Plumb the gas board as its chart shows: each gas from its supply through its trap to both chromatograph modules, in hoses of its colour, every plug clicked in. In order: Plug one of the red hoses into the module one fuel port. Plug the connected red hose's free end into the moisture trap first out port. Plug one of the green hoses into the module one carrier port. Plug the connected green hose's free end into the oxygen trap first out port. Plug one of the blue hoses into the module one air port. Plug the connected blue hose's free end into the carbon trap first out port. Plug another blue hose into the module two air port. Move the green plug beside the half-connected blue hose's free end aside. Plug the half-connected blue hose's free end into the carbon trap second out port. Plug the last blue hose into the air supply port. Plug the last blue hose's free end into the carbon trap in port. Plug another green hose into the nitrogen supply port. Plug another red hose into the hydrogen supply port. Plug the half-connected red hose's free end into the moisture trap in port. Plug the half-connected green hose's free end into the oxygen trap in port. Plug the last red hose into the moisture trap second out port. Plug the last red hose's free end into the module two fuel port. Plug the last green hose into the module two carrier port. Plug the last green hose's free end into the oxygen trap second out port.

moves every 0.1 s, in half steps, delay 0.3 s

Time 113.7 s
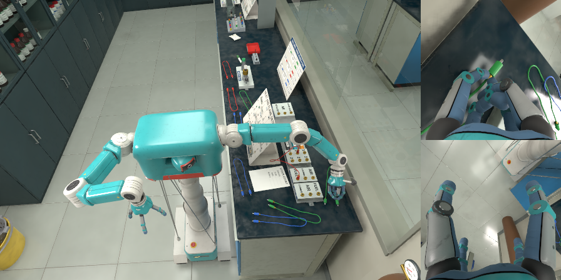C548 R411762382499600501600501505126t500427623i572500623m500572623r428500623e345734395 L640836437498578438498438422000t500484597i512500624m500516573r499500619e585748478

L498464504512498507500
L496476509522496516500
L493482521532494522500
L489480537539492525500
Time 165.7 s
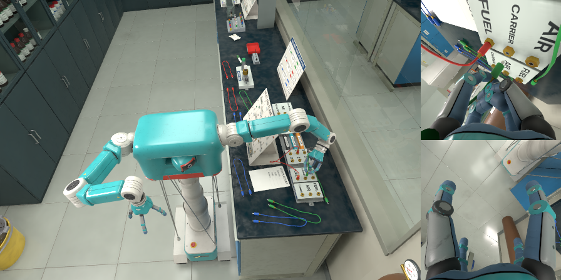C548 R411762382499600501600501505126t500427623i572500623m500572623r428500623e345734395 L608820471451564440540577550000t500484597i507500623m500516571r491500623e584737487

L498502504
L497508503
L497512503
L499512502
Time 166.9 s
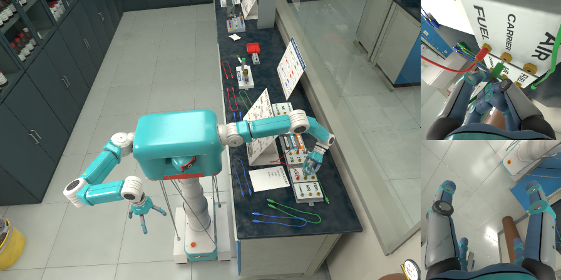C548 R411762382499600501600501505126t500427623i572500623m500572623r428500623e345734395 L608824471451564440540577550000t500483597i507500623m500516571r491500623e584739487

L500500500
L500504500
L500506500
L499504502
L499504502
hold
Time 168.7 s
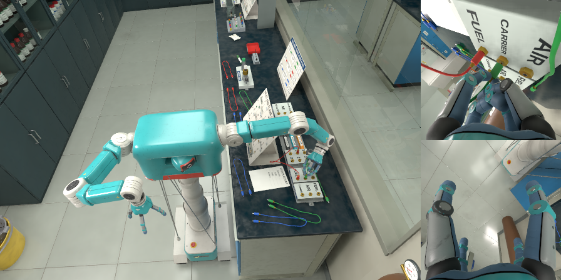C548 R410762382499600501600500505126t500427623i572500623m500572623r428500623e345734395 L608826472451563440541577549000t500483597i509500624m500516571r493500624e585743487

Li496500496r498500498
Li497500496r495500499
Lr494500499
Li496500496r498500498
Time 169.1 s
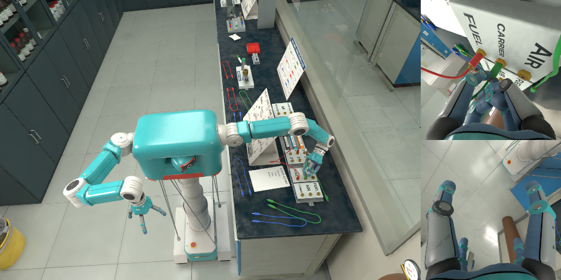C548 R410762382500600501600500505126t500427623i572500623m500572623r428500623e345734395 L608827472451563440540578549000t500484597i508500625m500516571r492500624e585744487

Li494500497r503500498
L501500498i493500498r511500497
L501488498
L499484497
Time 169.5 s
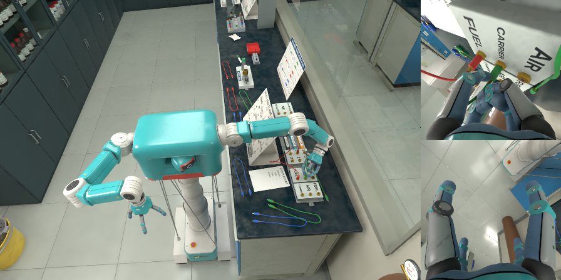C548 R411762382499600501600501505126t500427623i572500623m500572623r428500623e345734395 L608829472451564440540577549000t500483597i508500622m500516571r487500623e585745487

L499484497i497500500
Li497500501
hold
L499498502i496500499
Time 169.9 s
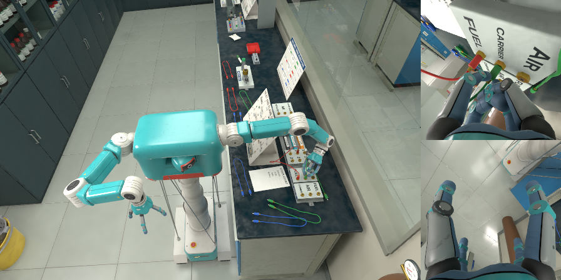C548 R411762382499600501600501505126t500427623i572500623m500572623r428500623e345734395 L608827472451564440540577549000t500483597i507500623m500517571r492500623e585742487

Li495500497
Li499500498r499500499
Li510500500r490500500
hold
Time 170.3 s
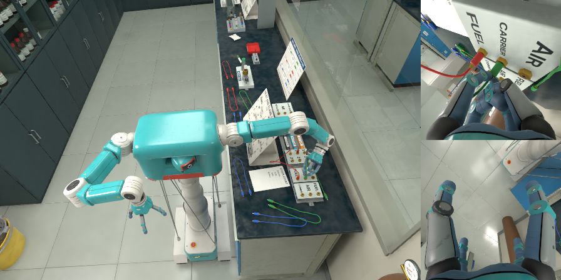C548 R411762382499600501600501505126t500427623i572500623m500572623r428500623e345734395 L608826472451564440540577549000t500484597i507500625m500516571r493500623e585742487

Li511500500r490500499
Li508500500r492500500
Li504500500r495500501
Li502500500
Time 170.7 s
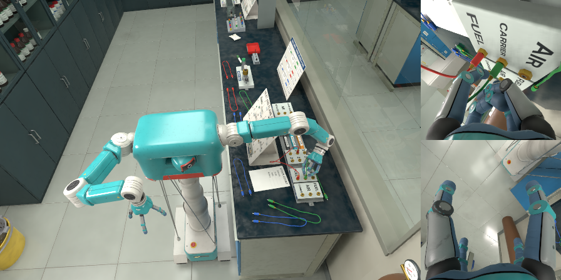C548 R411762382499600501600501505126t500427623i572500623m500572623r428500623e345734395 L608827472451564440540577549000t500483597i515500624m500516571r485500622e585742487

Lr499500501
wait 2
L510482513
L521464528
L529452538502502496500
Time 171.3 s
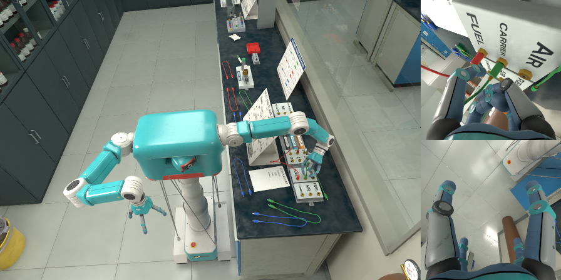C548 R411762382499600501600501505126t500427623i572500623m500572623r428500623e345734395 L608827472451564440540577549000t500484597i519500624m500516571r480500623e585742487

L533446535506506492500
L529446503514516482500
L519452465522526473500
L509462437524530469500
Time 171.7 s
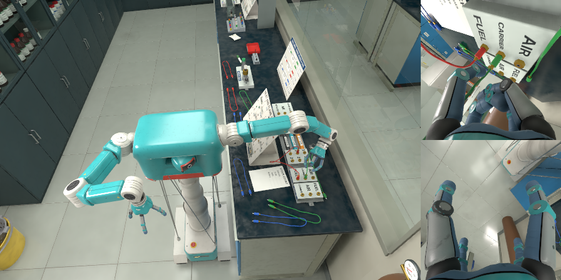C548 R411762382499600501600501505126t500427623i572500623m500572623r428500623e345734395 L614817479452566443544575550000t500483597i519500624m500516571r480500623e584740489

L505472426521532470500
L511486428521536472500
L518500436519540469500
L525518445517544466500i500500499
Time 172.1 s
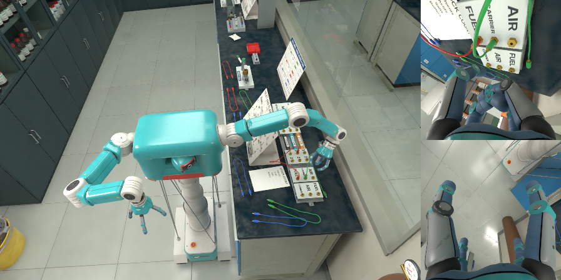C548 R411762382499600501600501505126t500427623i572500623m500572623r428500623e345734395 L617810467459584465569554549000t500483597i519500624m500517570r480500623e580723485

L529534451514546467500
L526546453512542471500
L523552451510536472500i501500500
L516550457507530477500
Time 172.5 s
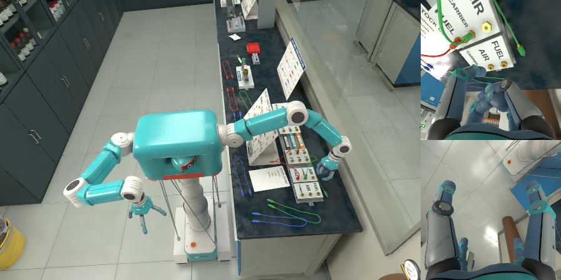C548 R411762382499600501600501505126t500427623i572500623m500572623r428500623e345734395 L623814455473596488592529528000t500484597i519500623m500516571r480500623e581723483

L509546467505522483500
L505544478504512491500
L502538490
L502522496
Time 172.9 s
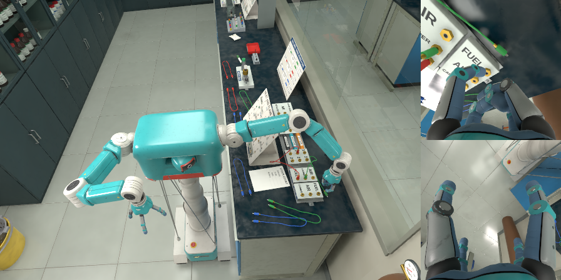C548 R411762382499600501600501505126t500427623i572500623m500572623r428500623e345734395 L627825446488599498599512507000t500483597i520500623m500516571r480500623e583732480

hold
hold
hold
hold
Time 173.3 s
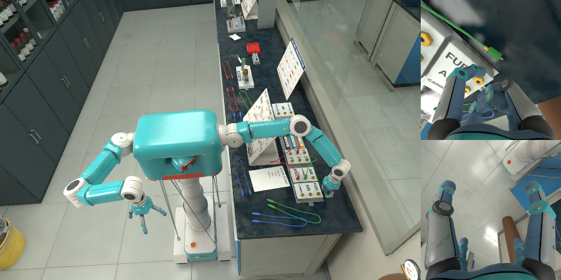C548 R411762382499600501600501505126t500427623i572500623m500572623r428500623e345734395 L627831444489599500599511505000t500484597i520500623m500516571r480500623e584737479

hold
L501498503
hold
hold
L499498502
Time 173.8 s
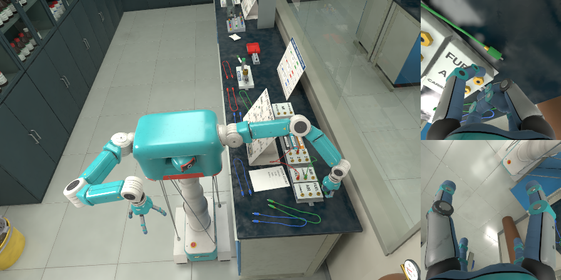C548 R411762382499600501600501505126t500427623i572500623m500572623r428500623e345734395 L628831444489599500599511505000t500483597i520500623m500516571r480500623e584737479

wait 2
Li490500501r510500501
hold
Li490500499r511500499
hold
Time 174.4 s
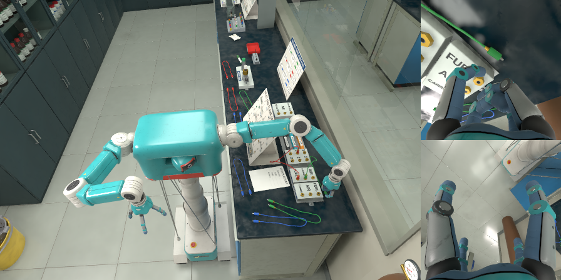C548 R411762382499600501600501505126t500427623i572500623m500572623r428500623e345734395 L628831444489599500599511506000t500484597i519500624m500516571r481500624e584737479

Li497500499
hold
hold
hold
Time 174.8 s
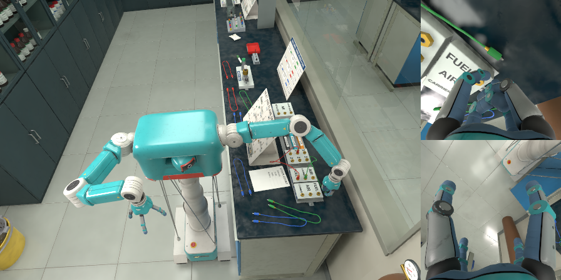C548 R411762382499600501600501505126t500427623i572500623m500572623r428500623e345734395 L628831444489599500599511506000t500483597i509500623m500517571r492500623e584737479

hold
L502512520
L502526536
L501536529
L500536511
L502532501
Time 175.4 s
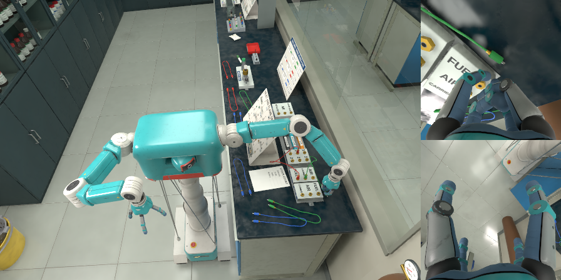C548 R411762382499600501600501505126t500427623i572500623m500572623r428500623e345734395 L628835449489599500599511505000t500484597i509500623m500516571r492500623e584738480

L504522500
L508510501
L516502503
L523500501
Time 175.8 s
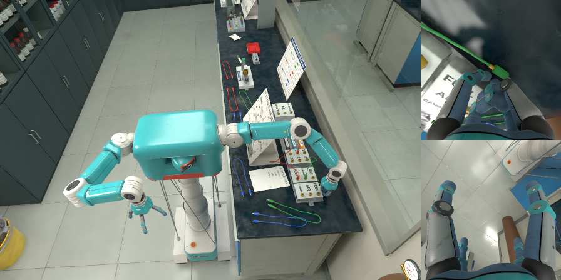C548 R411762382499600501600501505126t500427623i572500623m500572623r428500623e345734395 L628841449489599500599511506000t500483597i509500623m500516571r492500623e585744479

L528498501
L528498501
L526496500
L514490502
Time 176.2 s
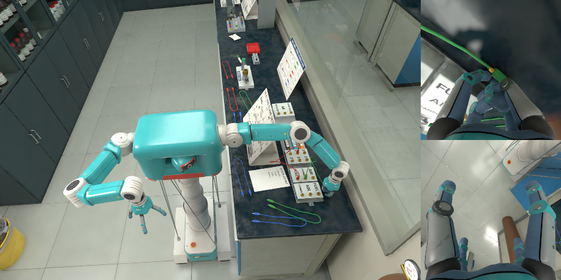C548 R411762382499600501600501505126t500427623i572500623m500572623r428500623e345734395 L633842450489599500599511506000t500484597i509500623m500516571r492500623e585749478

L499480502
L492466503
L490460502
L493472501
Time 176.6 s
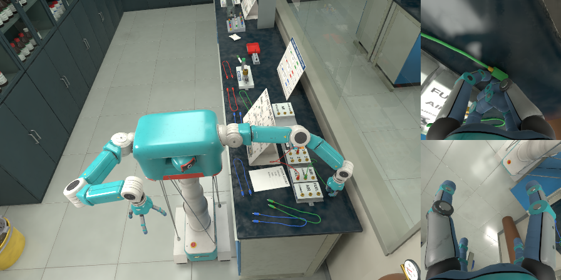C548 R411762382499600501600501505126t500427623i572500623m500572623r428500623e345734395 L636840450489599500599511506000t500483597i509500623m500516571r492500623e585750477

hold
hold
hold
Li510500500r490500500
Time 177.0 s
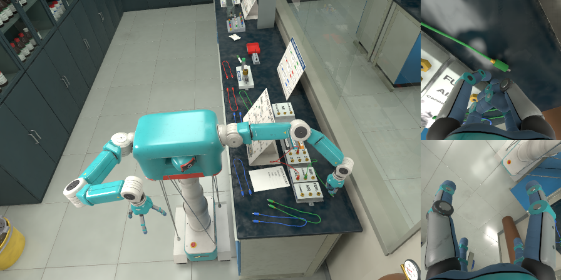C548 R411762382499600501600501505126t500427623i572500623m500572623r428500623e345734395 L635834450489599500599511506000t500483597i509500623m500516571r492500623e585744478

hold
Li510500500r490500500
hold
hold
hold
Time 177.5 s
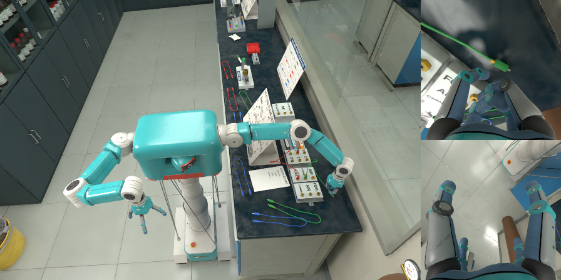C548 R411762382499600501600501505126t500427623i572500623m500572623r428500623e345734395 L635835450489599500599511506000t500484597i516500623m500516571r485500623e585744478

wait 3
Li490500500r510500500
hold
Li490500500r510500500
hold
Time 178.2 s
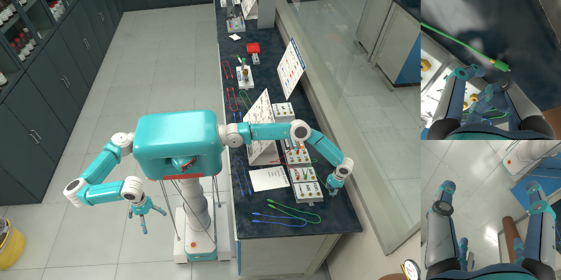C548 R411762382499600501600501505126t500427623i572500623m500572623r428500623e345734395 L635835450489599500599511506000t500483597i519500623m500517570r482500623e585744478

hold
hold
Li499500500
hold
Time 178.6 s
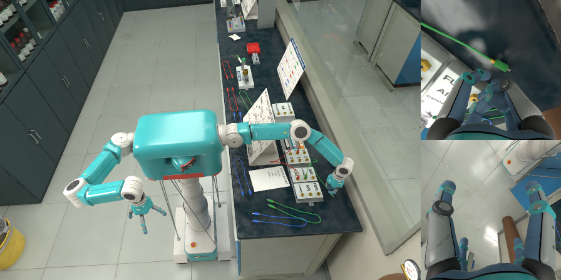C548 R411762382499600501600501505126t500427623i572500623m500572623r428500623e345734395 L635835450489599500599511506000t500484597i509500623m500516571r492500623e585744478

hold
L498512504
L495528507
L495530507
L501524503
L513514501
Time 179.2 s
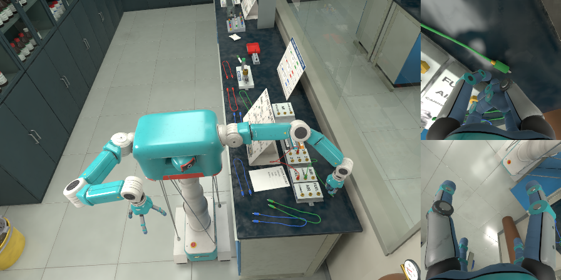C548 R411762382499600501600501505126t500427623i572500623m500572623r428500623e345734395 L634839450489599500599511506000t500483597i509500623m500517570r492500623e585746478

L522504500
L528498501498500499500
L525496502
L513490501
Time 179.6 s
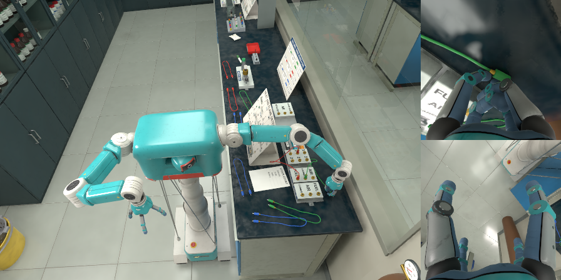C548 R411762382499600501600501505126t500427623i572500623m500572623r428500623e345734395 L638842451489599499599511506000t500484597i509500623m500516571r492500623e585752477

L499480502
L492466503
L490460502
L493472501
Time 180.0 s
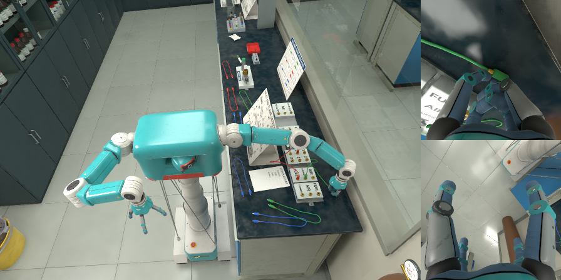C548 R411762382499600501600501505126t500427623i572500623m500572623r428500623e345734395 L640840451489599499599511506000t500483597i509500623m500516571r492500623e585754476

hold
hold
hold
Li510500500r490500500
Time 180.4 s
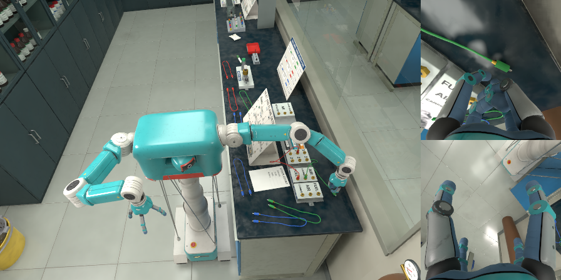C548 R411762382499600501600501505126t500427623i572500623m500572623r428500623e345734395 L638834451490599499599510505000t500483597i509500623m500517570r492500623e585748478

hold
Li510500500r490500500
hold
hold
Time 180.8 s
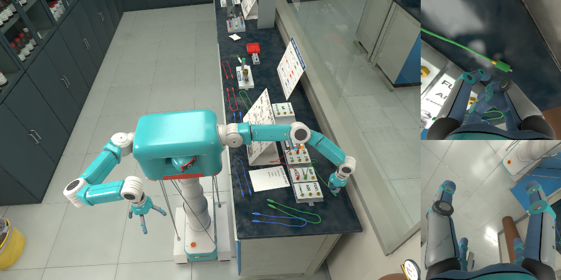C548 R411762382499600501600501505126t500427623i572500623m500572623r428500623e345734395 L638834451490599499599510506000t500483597i514500623m500516571r486500623e585748478

hold
Lr499500500
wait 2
L499492502498508499500
L500486504496514500500
L497482512491522501500
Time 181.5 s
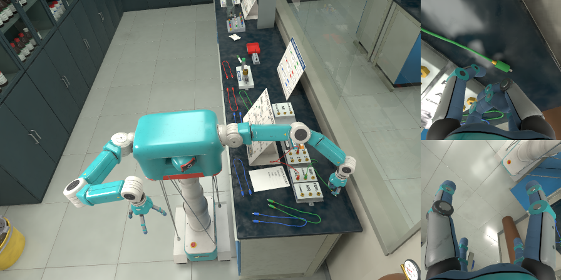C548 R411762382499600501600501505126t500427623i572500623m500572623r428500623e345734395 L638835451490599499599510506000t500483597i520500623m500517570r480500623e585748478

L493480521489528500500
L491474531486530496500
L489470537484532496500
L490470539485532494500
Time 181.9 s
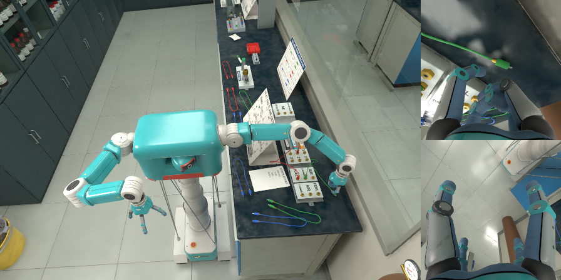C548 R411762382499600501600501505126t500427623i572500623m500572623r428500623e345734395 L638831453489599495599510489000t500484597i520500623m500516571r480500623e585743480

L494474541483532493500
L500482537482530490500
L504490532483528489500
L508494527485524489500
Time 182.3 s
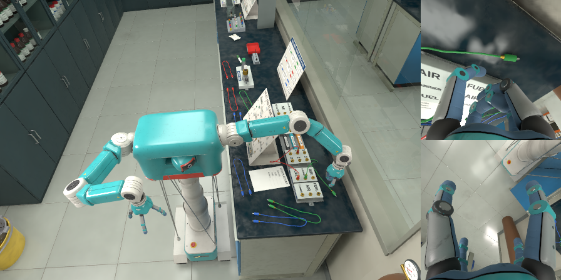C548 R411762382499600501600501505126t500427623i572500623m500572623r428500623e345734395 L636826460491599488594504467000t500483597i520500623m500516570r480500623e583731483

L511498524486520487500
L511502520488518488500
L511504515489516489500
L511504511492512492500
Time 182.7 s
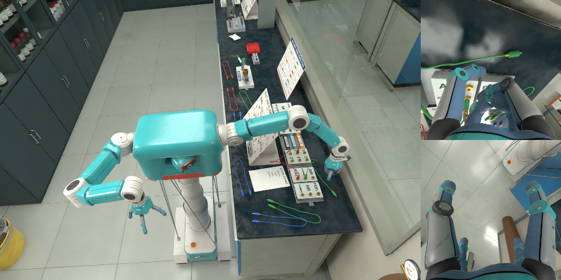C548 R411762382499600501600501505126t500427623i572500623m500572623r428500623e345734395 L637824466495597477586492449000t500483597i520500623m500517570r480500623e582729484

L509504510494508493500
L504500506495504496500
L501498503
hold
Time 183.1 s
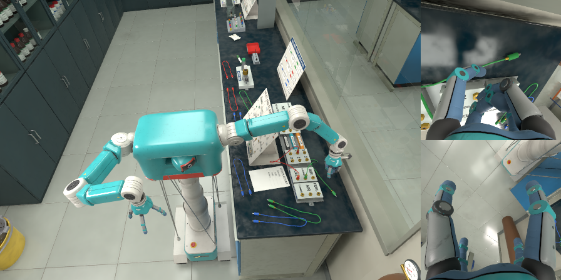C548 R411762382499600501600501505126t500427623i572500623m500572623r428500623e345734395 L640826469500595470579482441000t500483597i520500623m500516571r480500623e583730485

hold
hold
hold
hold
L498500499
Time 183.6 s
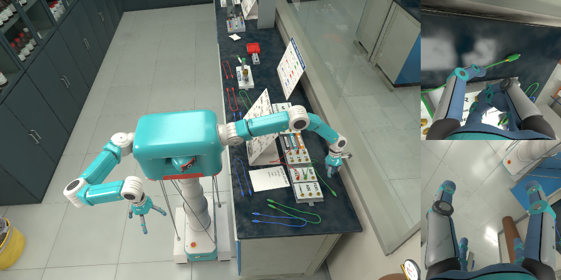C548 R411762382499600501600501505126t500427623i572500623m500572623r428500623e345734395 L640826469500595469578481441000t500484597i520500623m500516571r480500623e583731485

hold
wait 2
B505500499
B517500498
B532500497
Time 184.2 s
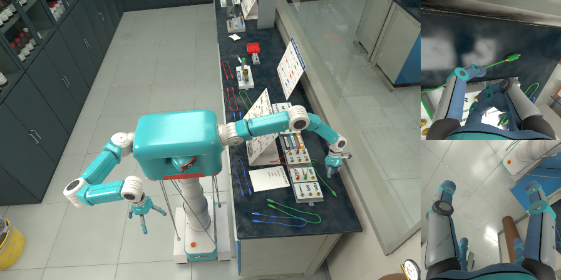C548 R411762382499600501600501505126t500427623i572500623m500572623r428500623e345734395 L640826469500595469578481441000t500483597i520500623m500516570r480500623e583731485

B541500499
B542501499
B536501500
B522501500
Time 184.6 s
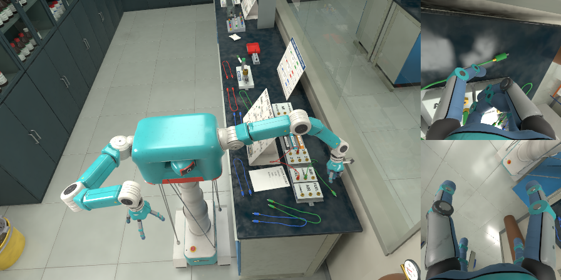C548 R410762370499600501600501503126t500427623i572500623m500572623r428500623e345734384 L640826454500595469578481440000t500483597i520500623m500517570r480500623e583731471

hold
hold
hold
hold
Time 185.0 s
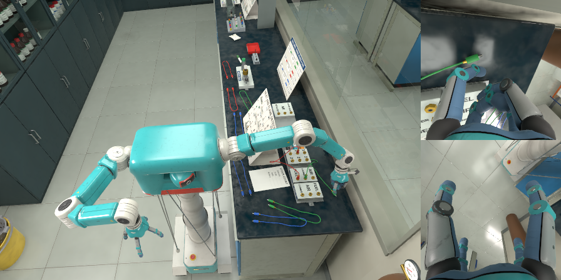C548 R410762360499600501600501503126t500427623i572500623m500572623r428500623e345734374 L640826444500595469577481440000t500483597i520500623m500516570r480500623e584731461

hold
hold
hold
hold
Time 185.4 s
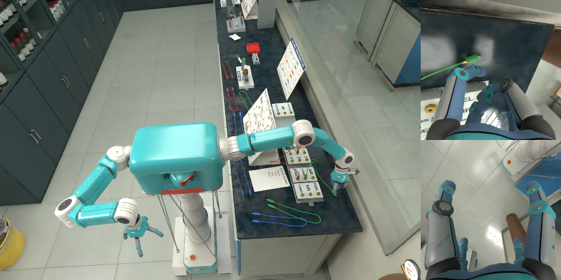C548 R410762359499600501600501503126t500427623i572500623m500572623r428500623e345734374 L640826444500595469577481440000t500483597i520500623m500517570r480500623e584731461

hold
L504500506497504497500 B500500500
L508504512492510492500
L511504515489512489500
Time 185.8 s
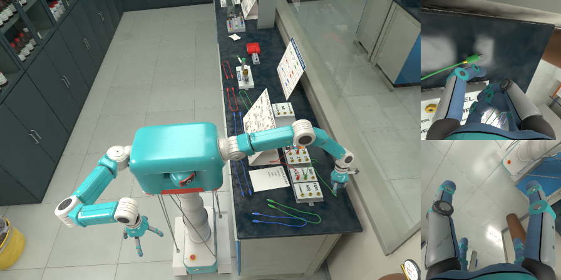C548 R410762360499600501600501503126t500427623i572500623m500572623r428500623e345734374 L640826444500595469577481440000t500484597i520500623m500516571r480500623e584731461

L510504517490512487500
L509502519487514484500
L509502521484518480500
L504500526483518478500
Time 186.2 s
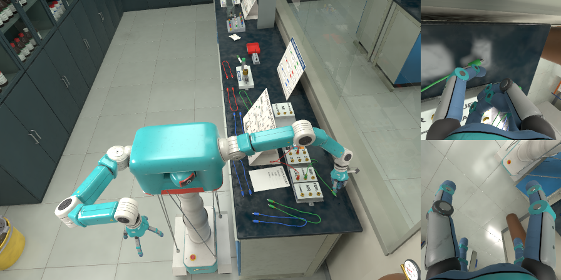C548 R410762360499600501600501503126t500427623i572500623m500572623r428500623e345734374 L643827447505592462569469434000t500483597i520500623m500517570r480500623e584733462

L499496528480520474500
L494488530480520470500
L487484531483520469500
L485488526483518467500
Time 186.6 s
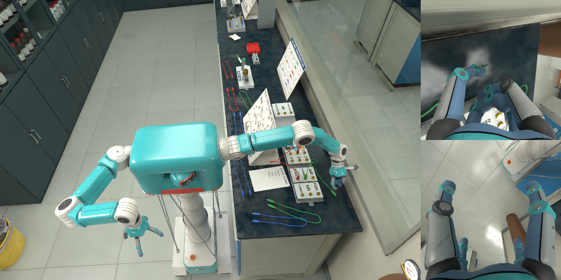C548 R410762360499600501600501503126t500427623i572500623m500572623r428500623e345734374 L644827452514584448552449431000t500483597i520500623m500517570r480500623e584734464

L484500522483516469500
L487526514488512477500
L493546506494508489500
L499548497498502495500
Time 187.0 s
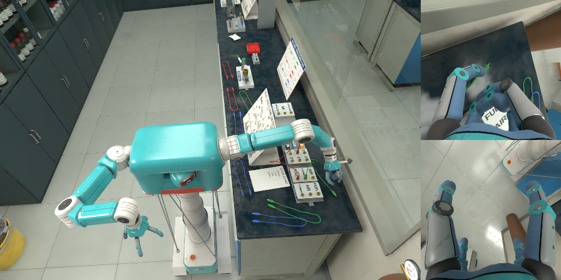C548 R410762360499600501600501503126t500427623i572500623m500572623r428500623e345734374 L640826457524573436529432433000t500483597i520500623m500516570r480500623e584734466

L500540494499500497500
L500522496
hold
hold
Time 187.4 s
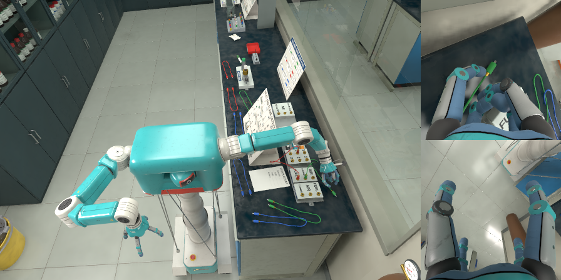C548 R410762360499600501600501503126t500427623i572500623m500572623r428500623e345734374 L640836456526571434525429434000t500483597i520500623m500517570r480500623e585742470

hold
hold
hold
L501498503
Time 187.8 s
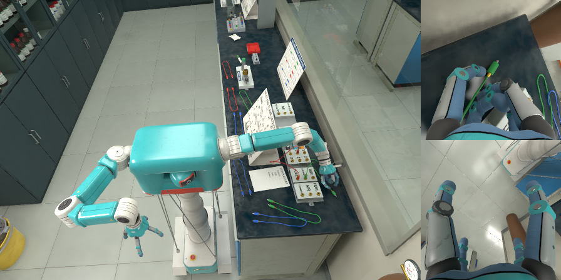C548 R410762360499600501600501503126t500427623i572500623m500572623r428500623e345734374 L640836456526571434525429434000t500484597i520500623m500516570r480500623e585743470

hold
hold
hold
L500500494
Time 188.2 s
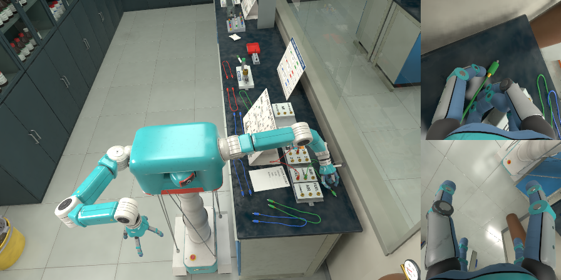C548 R410762360499600501600501503126t500427623i572500623m500572623r428500623e345734374 L640836457526571434525429434000t500483597i520500623m500517570r480500623e585743470

L500504485
L500510485
L500514489
L499516493
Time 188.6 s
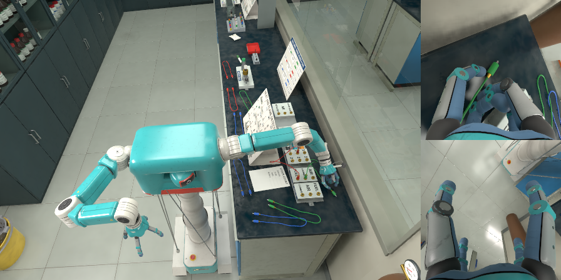C548 R410762360499600501600501503126t500427623i572500623m500572623r428500623e345734374 L640837455526571434525429434000t500483597i520500623m500517570r480500623e585743470

L500518496
L500516500
L499512502
L500506500
